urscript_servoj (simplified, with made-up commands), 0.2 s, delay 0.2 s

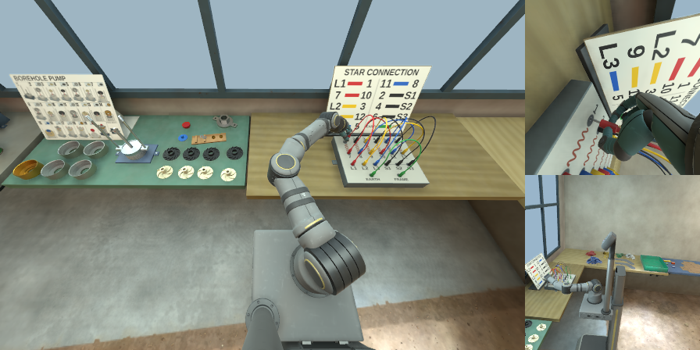R joints -29 89 -85 74 -122 -36 159, 599 -251 70, -27 -64 -72, 92 -39 0, 2, tips 16 27 91, 16 47 92, 5 38 52. Torso joints 527. Base. Head 0 57. Camera 10 159 666, 54 0 -84, 0 -100 0
servoj([-0.5040, 1.5463, -1.4922, 1.2869, -2.1353, -0.6369, 2.7742])
rq_move(248)
set_thumb([0.016, 0.027, 0.091])
set_index([0.016, 0.047, 0.092])
set_middle([0.005, 0.038, 0.052])
set_torso([0.527])
set_base([0.000, 0.000, 0.0000])
set_head([-0.0017, 0.9995])

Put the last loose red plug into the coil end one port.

servoj([-0.5020, 1.5591, -1.4866, 1.2844, -2.1299, -0.6284, 2.7809])
rq_move(255)
set_thumb([0.017, 0.034, 0.088])
set_index([0.017, 0.039, 0.088])
set_base([0.000, 0.000, 0.0002])
set_head([-0.0035, 0.9992])
